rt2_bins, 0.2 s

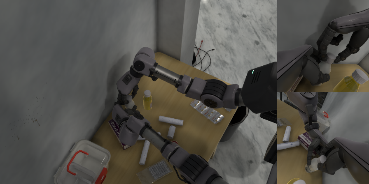R 711 -143 124, 0 0 -100, 43 90 0, 19, tips 14 30 124, 22 64 125, 5 65 125, -11 40 64, -27 37 57. L 714 -139 75, -4 -82 -57, -100 5 -1, 38, tips 15 -20 124, 23 -73 125, 5 -73 125, -12 -43 55, -28 -40 51. Base. Camera 231 619 1600, 26 -46 -85, -90 -44 -4

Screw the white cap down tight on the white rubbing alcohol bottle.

0 128 128 128 128 128 77 244 129 131 126 128 127 128 128 127 128 128 128 126 128 128 128 128 128 128 128 128 128 194 128 128 128 128 128 128 128 128 128 128 128 128 128 128 128 128 128 128
